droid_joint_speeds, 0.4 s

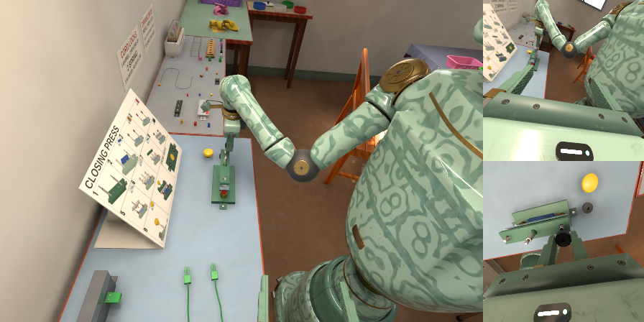R joints 45 -15 40 98 34 -162 -155, 459 -364 140, 0 0 -100, 1 -100 0, 29. L joints 18 37 0 114 154 -107 163, 358 172 315, -14 -97 -18, -99 12 10, 110. Torso joints 376. Base. Camera 503 326 738, -10 -71 -70, -99 4 10

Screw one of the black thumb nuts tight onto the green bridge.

[-0.02, 0.07, -0.07, -0.13, 0.01, 0.12, 0.03, 0.79, 0.00, 0.00, 0.00, 0.00, 0.00, 0.00, 0.00, 0.00, 0.000, 0.000, 0.000, 0.000]
